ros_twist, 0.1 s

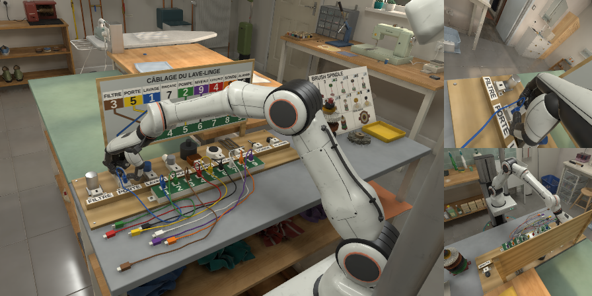R 740 322 56, 4 -1 -100, 81 59 2, 5, tips 24 47 154, 25 86 157, 9 61 104, -14 58 91, -30 55 84. Base. Camera -167 578 727, 70 -50 -51, -55 -83 6

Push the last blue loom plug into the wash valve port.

twist: {linear: {x: 0.001, y: 0.003, z: 0.005}, angular: {x: -0.16, y: -0.11, z: 1.00}}
gripper: {position: 0.005}
thumb: {thumb_x: 0.000, thumb_y: 0.000, thumb_z: 0.000}
index: {index_x: 0.000, index_y: 0.000, index_z: 0.000}
middle: {middle_x: 0.000, middle_y: -0.001, middle_z: 0.010}
ring: {ring_x: 0.000, ring_y: 0.000, ring_z: 0.000}
little: {little_x: 0.000, little_y: 0.000, little_z: 0.000}
cmd_vel: {linear: {x: 0.000, y: 0.000}, angular: {z: 0.00}}
